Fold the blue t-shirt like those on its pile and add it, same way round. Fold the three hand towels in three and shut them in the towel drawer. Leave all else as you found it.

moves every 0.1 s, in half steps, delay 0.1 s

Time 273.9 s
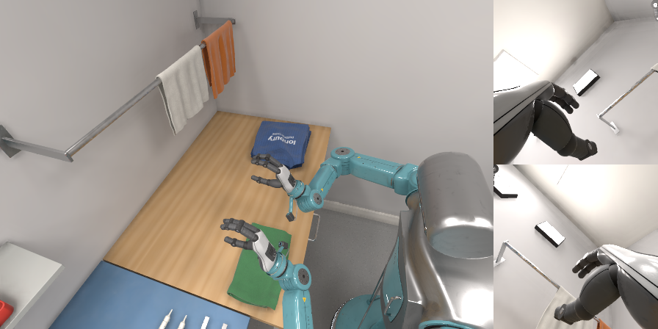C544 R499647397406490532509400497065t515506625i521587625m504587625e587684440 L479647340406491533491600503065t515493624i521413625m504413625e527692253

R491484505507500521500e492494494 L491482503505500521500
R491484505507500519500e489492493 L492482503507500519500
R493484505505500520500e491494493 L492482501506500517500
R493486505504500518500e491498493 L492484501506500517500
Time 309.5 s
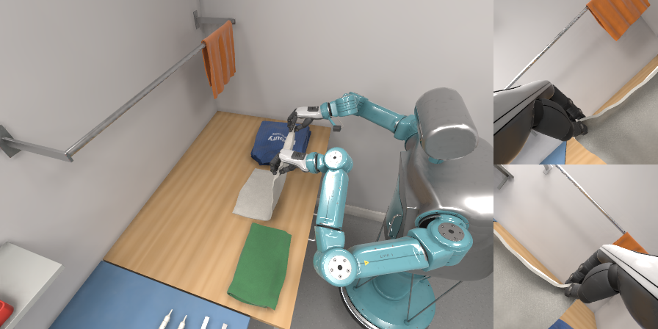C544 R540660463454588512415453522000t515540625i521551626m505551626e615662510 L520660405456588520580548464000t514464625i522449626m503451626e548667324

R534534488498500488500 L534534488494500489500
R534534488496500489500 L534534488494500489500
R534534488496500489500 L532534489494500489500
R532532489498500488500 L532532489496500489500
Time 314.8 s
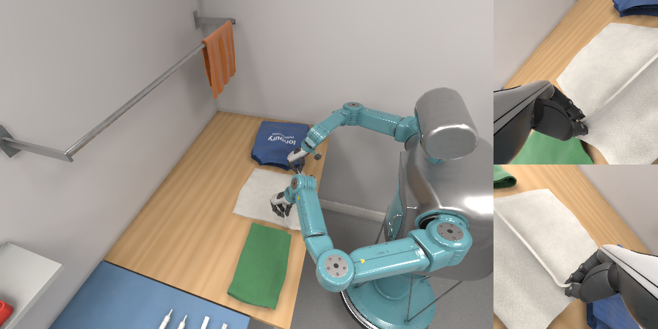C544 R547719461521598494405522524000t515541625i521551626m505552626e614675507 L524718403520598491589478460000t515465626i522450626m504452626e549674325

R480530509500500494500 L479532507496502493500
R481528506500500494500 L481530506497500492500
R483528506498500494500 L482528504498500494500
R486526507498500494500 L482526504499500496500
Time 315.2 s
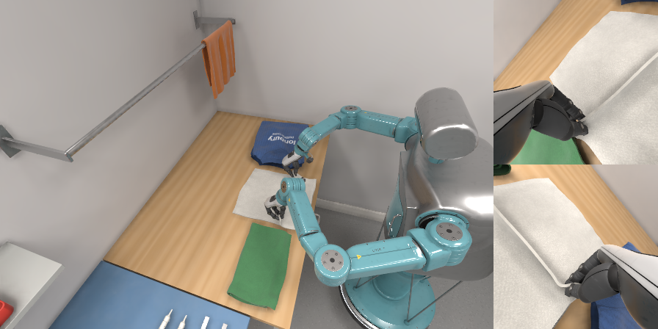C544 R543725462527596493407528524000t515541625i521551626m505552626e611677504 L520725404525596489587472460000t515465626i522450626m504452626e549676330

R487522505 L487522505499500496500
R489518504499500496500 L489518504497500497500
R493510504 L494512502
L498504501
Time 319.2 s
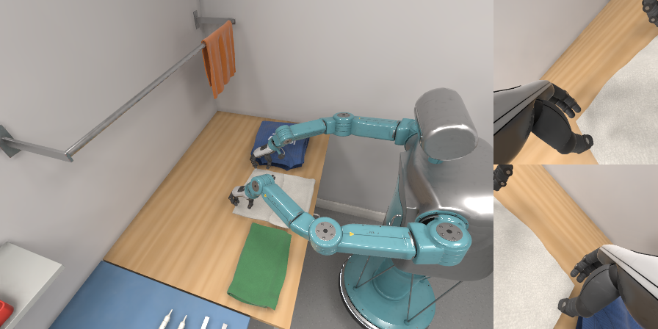C544 R506723477500600500403500525043t515518625i521576626m504576625e600676491 L483723420500600500589500454044t515483624i521424626m504424625e550675350

hold
hold
B505500500
B515500500
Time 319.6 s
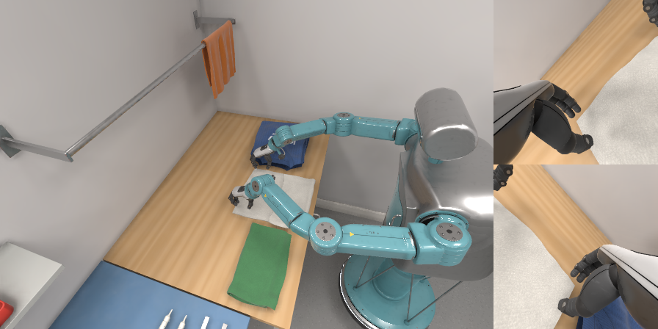C544 R506723477500600500403500525043t515518625i521576626m504576625e600676492 L483723420500600500589500454044t515483624i521424626m504424625e550675350

B524500500
B525500500
B515500500
hold
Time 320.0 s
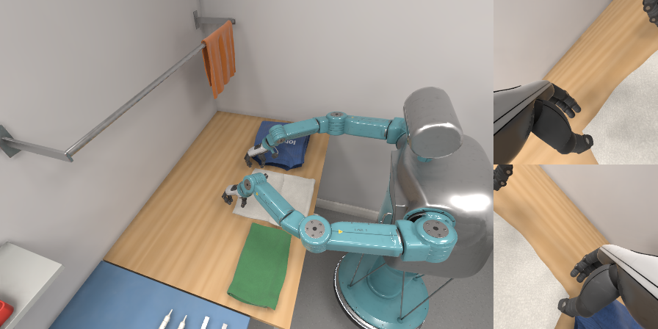C544 R497723480500600500403500525043t515518625i521576626m504576625e591676495 L474723423500600500589500454044t515483624i521424626m504424625e540675353

R504494499
hold
hold
hold
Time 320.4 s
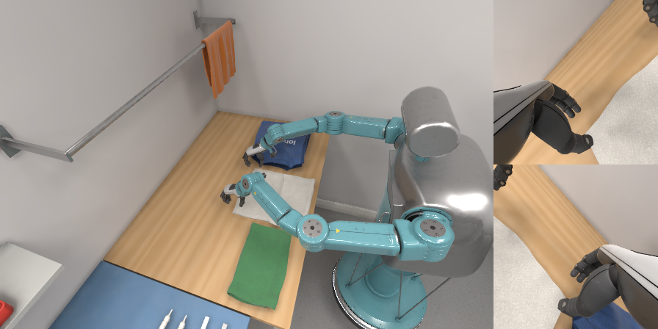C544 R497723480500600500403500525043t515518625i521576626m504576625e591676495 L474723423500600500589500454044t515483624i521424626m504424625e541675353

hold
R496506501 L496506501
R491512503 L494512502
R489516504 L492516503
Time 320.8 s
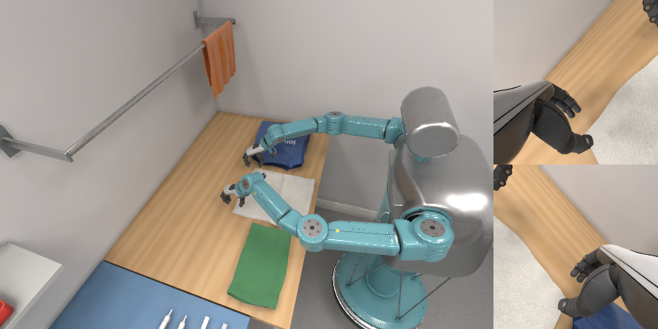C544 R496724480500600500403500525043t515518625i521576626m504576625e590676493 L474724423500600500589500454044t515483624i521424626m504424625e541675354

R489516506 L492518503
R491520503 L492522503
R492522503 L494522502
R494524502 L496520501
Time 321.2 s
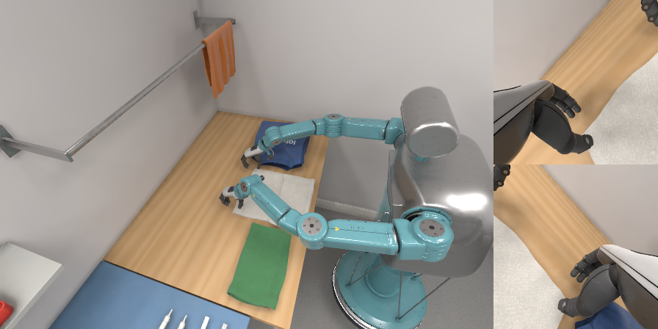C544 R494728481500600500403500525043t515518625i521576626m504576625e589678491 L472728423500600500589500454044t515483624i521424626m504424625e542677357

R498522501 L498520501
R500518500 L500518500
R500514500 L500514500
R500508500 L500508500
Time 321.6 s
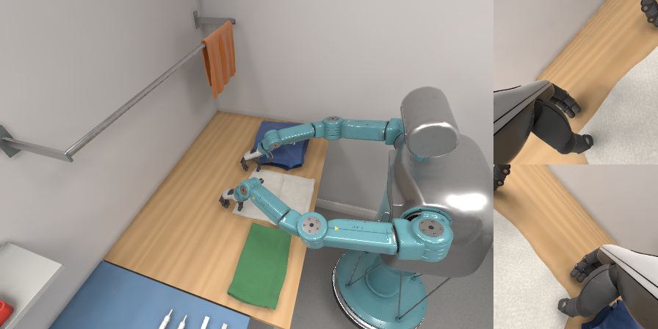C544 R494732481500600500403500525043t515518625i521576626m504576625e589680490 L472732423500600500589500454044t515483624i521424626m504424625e542679358

R500504500
hold
Lt501499501
Rt500503500i500497500m500498500 Lt501498501i500504500m500503500
R502504499t500505500i500494500m500495500 L502502499t501495500i500506500m500505500
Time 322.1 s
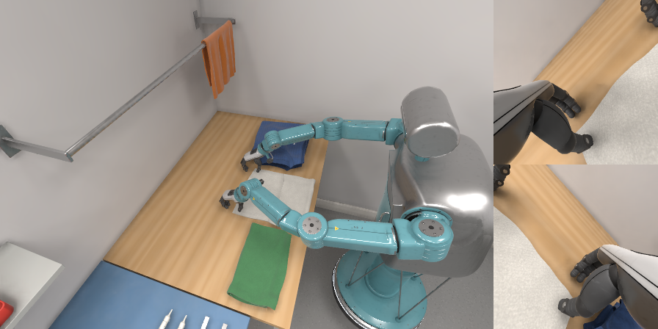C544 R494732481500600500403500525043t515518624i521575626m504576625e589680490 L472732423500600500589500454043t515482625i521425626m504425625e542679358

R504504501 L504502499t500494500i500506500m500505500
R506504500t501505500i500494500m500495500 L506504498t500494500i500506500m500505500
R506504500t500505500i500494500m500495500 L505504496t500495500i500506500m500505500
R506504498t500505500i500494500m500495500 L505502496t501495500i500506500m500505500
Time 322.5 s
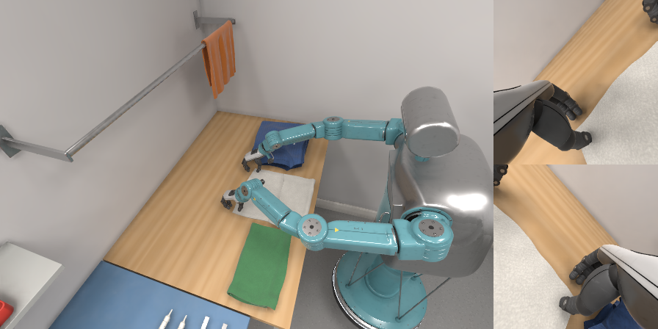C544 R495732481500600500403500525031t515523625i521568626m504570625e590680491 L473732423500600500589500454030t515477625i521433626m504431625e542679356

R506504498t500505500i500494500m500495500 L503504497t500495500i500506500m500505500
R506504500t500505500i500494500m500495500 L503504497t500495500i500506500m500505500
R506504500t501505500i500494500m500495500 L505502496t500494500i500506500m500505500
R506502500t500505500i500494500m500495500 L506502498t500494500i500506500m500505500
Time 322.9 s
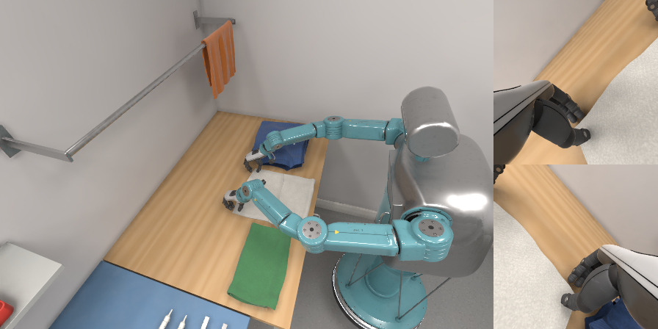C544 R496732481500600500403500525020t515527625i521561626m504564625e591680492 L474732422500600500589500454020t515472625i521439626m504436626e542680355

R506502500t500505500i500494500m500495500 L506502498t500494500i500507500m500505500
R506502500t500505500i500494500m500495500 L505502496t500494500i500507500m500505500
R506502498t500505500i500493499m500495500 L505502496t500494499i500507499m500506499
R506502498t500505500i500493499m500495500 L505502496t500493499i500508498m500506499
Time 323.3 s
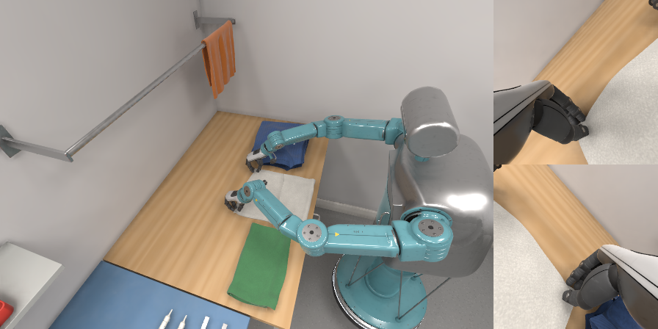C544 R498732480500600500403500525007t515533625i521554626m504557625e592681494 L476732422500600500589500454005t515465625i521447626m504444625e541680352

R506502500t500506500i500493499m500495500 L506502498t500494500m500505500
R506502500t500506500m500494500 L504502499t500495500m500504500
R506502498t500507499m500494499 L504502499t500494500m500505500
Rt500509499m500493499 L503502497t500493499m500506499
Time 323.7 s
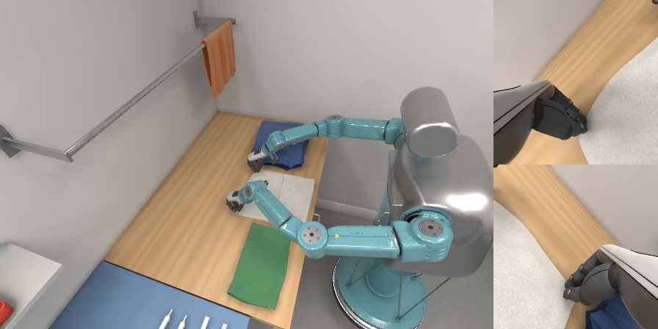C544 R499732480500600500403500525000t515537625i521547625m504553626e593681495 L477732421500600500589500454000t515461625i521451625m504448626e541680351

Rt500509499m500493499 Lt500493499
Ri500499500 Li500501500m500501499
Rm501497498 Lt502483493i499510496m501505497
Rt502519493i498489496m501494497 Lt504470485i497520490m501509494
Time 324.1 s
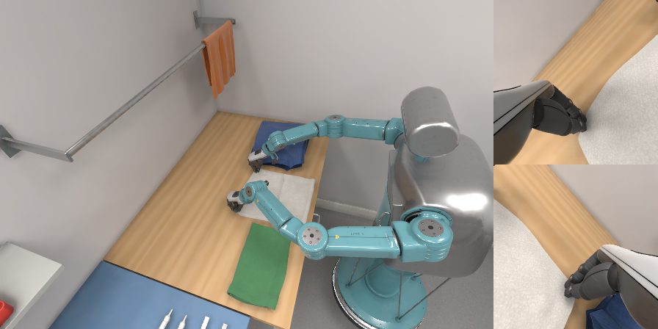C544 R499732480500600500403500525000t514540626i522549625m504548626e593681495 L477732421500600500589500454000t515457625i522450626m504451625e541681350

Rt504532484i497480489m501490494 Lt506462478i496526486m501513493
Rt506539477i496474485m501487492 Lt506465479
hold
R500502500 Lt507468481
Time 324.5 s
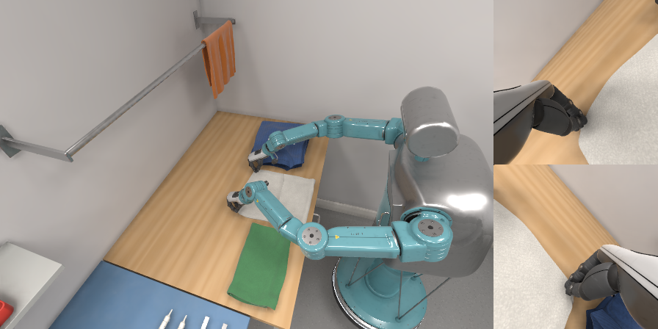C544 R499732480500600500403500525000t514545624i522548625m505547625e593681495 L477732421500600500589500454000t513452623i522453625m504453624e541681350

Rt506536479
L501498502
R502496499 L501494502t507467481
R503490501 L502490499
R503486501 L503486497
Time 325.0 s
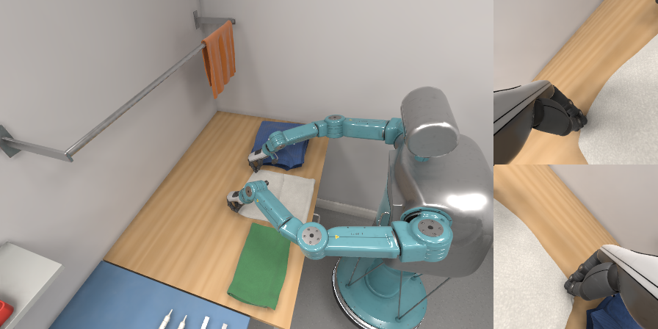C544 R499732480500600500403500525000t513546624i522547624m505547625e593681496 L477732421500600500589500454000t513452623i522453625m504453624e541680350

R504484499i496476486 L503484497
R503482497 L504482499m501512493
R503482497 L504484501
R504486499 L504486499t502505502i499497501m500497501
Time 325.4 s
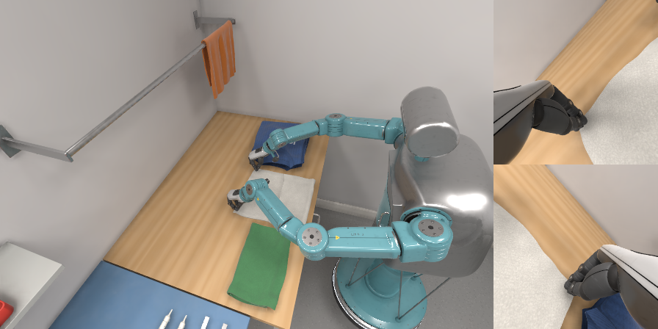C544 R500728480500600500403500525000t513546624i522547624m505547625e593679497 L478728421500600500589500454000t513452623i522453625m504453624e540679348

R502490499t502497501i500504501m499504501 L502488499
R502494499 Lt502504501
Rt502499500i499502500m500503500 L500498500t501499499i500503499
Rt502510496i499494497m500498498 Lt501498498m499499500
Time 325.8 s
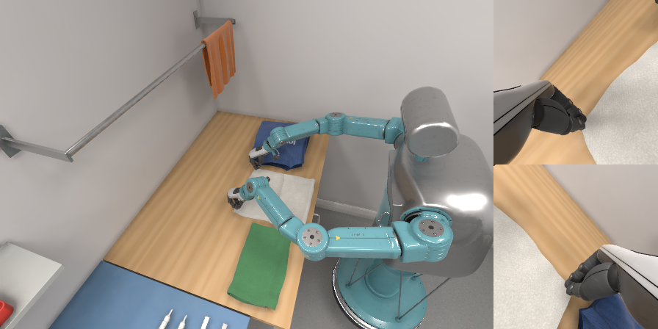C544 R501726479500600500403500525000t514543624i522551626m504550625e594679497 L478726420500600500589500454000t514455624i521448626m504451625e540678348

Ri499493497
Rt501507497i500495498m500499499 Lt500501499i500502499
Rt501502499i500498500m500500501
Rt501501499 Lt500499499
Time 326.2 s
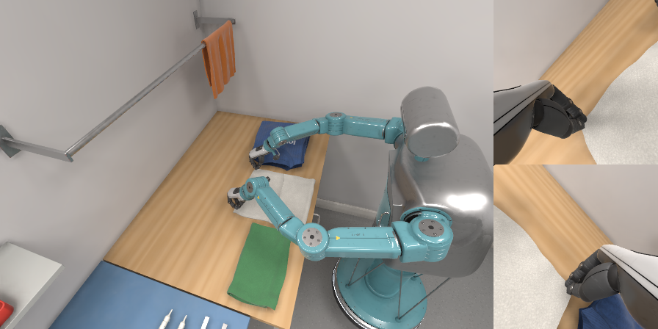C544 R501726479500600500403500525000t514545624i522551625m504550625e594679497 L478726420500600500589500454000t514455623i522449626m503451625e540678348

Rt501498500i500501500m500503501 Lt500502500i500499500m499496501
Rt500486501i501514502m499515502 Lt500515502i501487502m499484503
R497500499500502500500t500472501i502525502m499527502 L501500502499498498500t500530502i502473502m499472502
Rt500470500i501527500m500526500 L501502504t500531501i500474501m500475501
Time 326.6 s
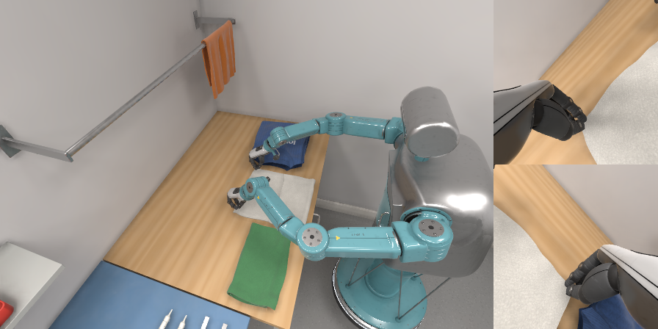C544 R501726479500600500403500525006t514537624i523558627m503558627e593679497 L478726420500600500589500454006t514463624i523442627m502442627e540678348

R499502498499502498500i499520498m501515498 L499502504500496500500i499480499m501484499
R499502498t501490499m501509498 L501502502500496500500t501509499i498490498m501491499
R499502498499502498500t501497500i498504499 L501502502499496498500i499496499m501495499
R499502498 L501502502499496498500i499499499
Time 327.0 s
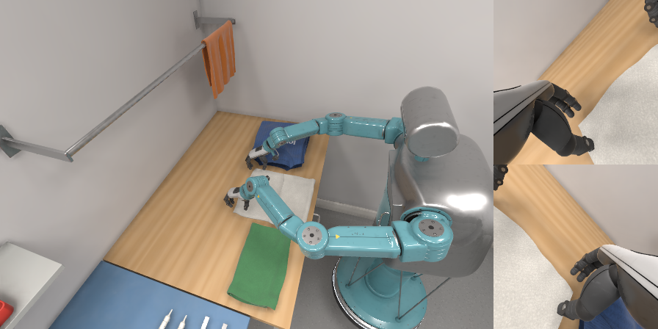C544 R500726479501600499404501526055t514511624i522582626m504580625e593679496 L478726421501600500590499457055t514489624i522418626m503419626e540678350

R499504498499502498500t501501501 L501502502499496498500
R497504499 L501504502499496498500i499501499m501500499
R498504501500502500500t500501500 L499506503t501499501
R500506500500502500500 L500506500500498500500
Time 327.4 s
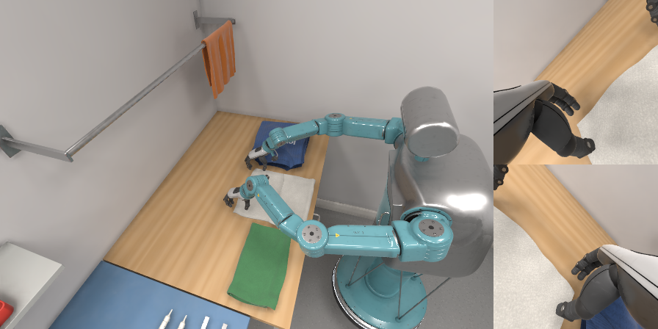C544 R500727479502600499404502528055t515512625i521582626m504582625e592679495 L479727421502600499591498459056t515489624i521418625m504418625e541678351

R500508500 L500506500
R500508500 L500508500
R500510500 L500510500
R502510499 L500510500
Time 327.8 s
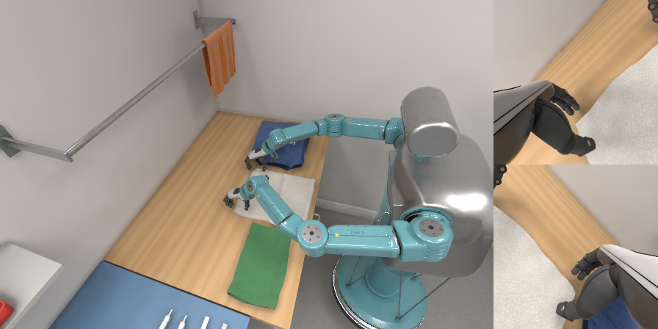C544 R500729479502600499404502528055t515512624i521582626m504582625e592680495 L479729422502600499592498460055t515488625i521419625m504418625e541679351

R500510500 L500510500
R500508500 L500508500
R500508500e498496501 L500508500
R500508500 L500508500
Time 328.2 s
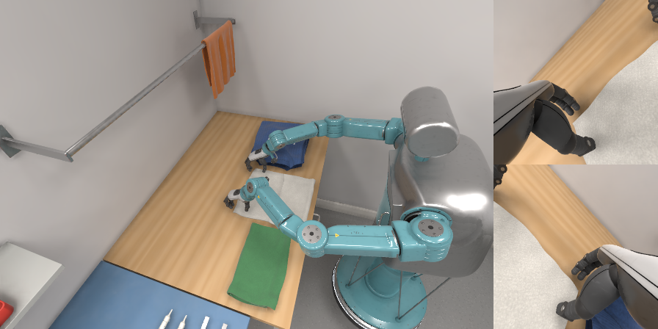C544 R500731479502600499404502528055t515512624i521582626m504582625e592680495 L478730422502600500592498460055t515488625i521419625m504418625e541680351

R500506500 L500508500
R500508500 L500508500
R500506500 L500506500e499494503
R500506500 L500504500e499494503
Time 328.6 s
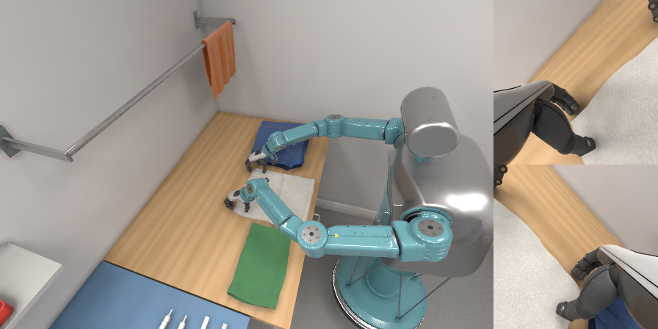C544 R500732479502600499404502528055t515512624i521582626m504582625e592680495 L479732421502600499592498460055t515488625i521419625m504418625e541680352

L500502500e500498500
L500504500e500502500
Lt500501499e498502501
hold
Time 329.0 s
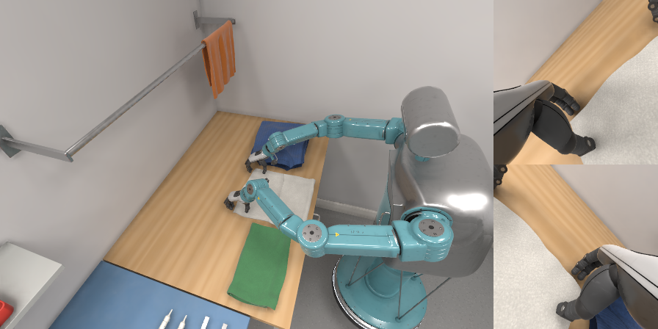C544 R500733479502600499404502528055t515512624i521582626m504582625e592680495 L478733421502600500592498460055t515488625i521419625m504418625e541680352

hold
R502502499t500505500i500495500m500495500 L502502499t500495500i500505500m500505500
R506502498 L506502498
R506502498i500495500m500495500 L506500498t500495500i500505500
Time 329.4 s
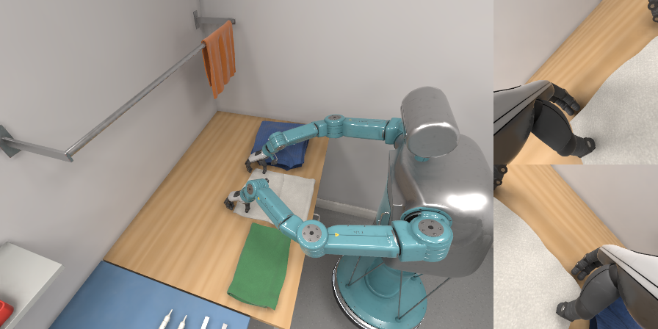C544 R500732479502600499404502528054t515512624i521581626m504581625e592680495 L479733421502600500592498460054t515488624i521419625m504419625e541680351

R506502500t501504500i500495500m500495500 L505500496t500496500i500505500m500504500
R506502500t501504500i500495500m500495500 L505502496t500496500m500504500
R506502498t501504500i500494500m500495500 L506502498t500496500i500504500m500504500
R506502498t500504500i500494500m500495500 L506502498i500504500m500504500
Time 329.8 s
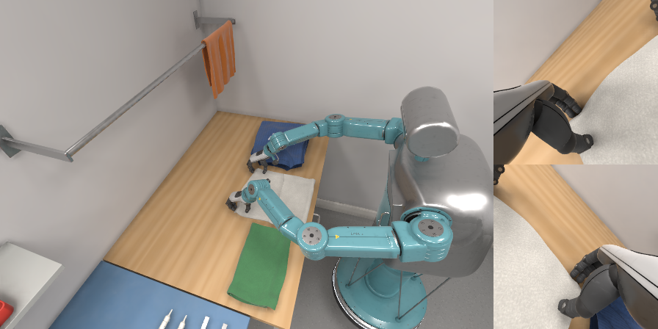C544 R502732478502600499404502528040t515518624i521574626m504573625e593681496 L480733421502600500592498460041t515481624i521427625m504425625e541680349

R506502498t500504500i500494500m500495500 L506502498t500497500i500504500m500504500
R506502498t500504500i500494500m500495500 L506500498t500497500i500504500m500504500
R506502498t500504500i500494500m500495500 L506500498t500497500i500504500m500504500
R506502498t500504500i500494500m500495500 L505500496i500504500m500504500
